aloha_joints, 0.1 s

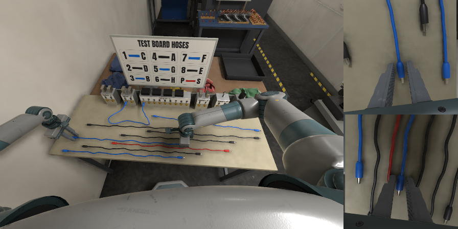R joints 60 30 -104 117 -128 79 13, 403 -97 17, 0 0 -100, 99 -15 0, 21. L joints 31 65 -52 82 70 -70 94, 508 579 14, 0 0 -100, -99 16 1, 23. Torso joints 901. Base. Head -5 56. Camera 125 -4 764, 56 -5 -83, -9 -100 0
[0.549, 1.129, -0.916, 1.427, 1.221, -1.223, 1.636, 0.18, 1.039, 0.518, -1.809, 2.044, -2.227, 1.376, 0.234, 0.16, 0.901, 0.000, 0.000, 0.000, -0.087, 0.977]

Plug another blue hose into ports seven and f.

[0.544, 1.132, -0.914, 1.431, 1.221, -1.214, 1.637, 0.00, 1.031, 0.523, -1.809, 2.043, -2.235, 1.366, 0.239, 0.00, 0.900, 0.000, 0.000, 0.000, -0.087, 0.977]
